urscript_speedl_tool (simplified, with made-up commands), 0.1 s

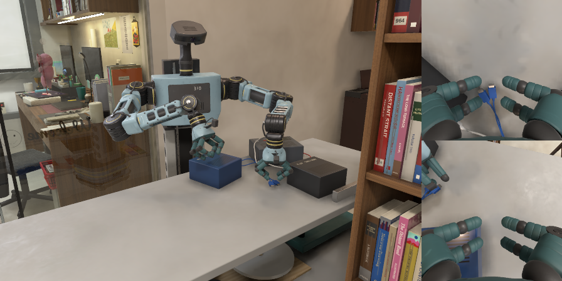R -2 426 1126, 34 85 -39, -69 -5 -72, 26, tips 19 -21 109, 19 21 109, -19 21 109, -19 -21 109. L 224 519 1139, 0 100 0, -99 0 10, 27, tips 19 22 109, 19 -22 109, -19 -22 109, -19 22 109. Base. Camera 559, -1 30 95, 100 2 0

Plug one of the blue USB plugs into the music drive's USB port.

right: speedl(in_tool([0.000, -0.003, -0.003, 0.00, 0.00, 0.00]), a=5)
right: rq_move(195)
right: set_thumb([0.000, 0.000, 0.000])
right: set_index([0.000, 0.000, 0.000])
right: set_middle([0.000, 0.000, 0.000])
right: set_ring([0.000, 0.000, 0.000])
left: speedl(in_tool([-0.001, -0.003, 0.094, 0.00, 0.00, 0.00]), a=5)
left: rq_move(193)
left: set_thumb([0.000, 0.000, 0.000])
left: set_index([0.000, 0.000, 0.000])
left: set_middle([0.000, 0.000, 0.000])
left: set_ring([0.000, 0.000, 0.000])
set_base([0.000, 0.000, 0.00])
